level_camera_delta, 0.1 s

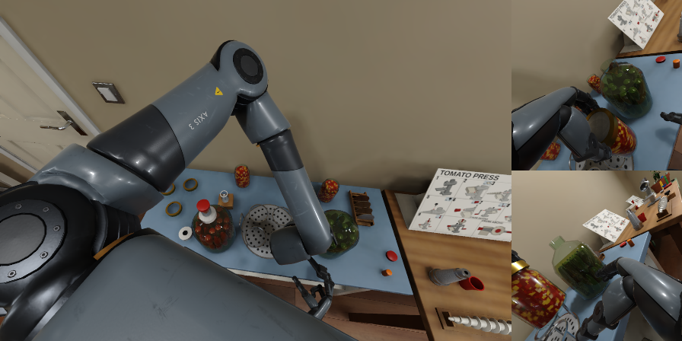R 197 757 94, -19 21 96, 98 0 20, 96, tips 17 -11 122, 29 102 125, 6 105 125, -13 40 66. L 147 614 190, 1 100 1, -58 1 -82, 65, tips 15 -6 123, 27 -87 125, 6 -88 125, -14 -43 56. Base. Head 25 53. Camera 835, 0 80 60, 100 0 0

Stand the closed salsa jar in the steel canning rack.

R500500500t500499500i500502500m500500500r500500500 L481487540500486500485t504461493i498520498m500519496r500500500 B500500500
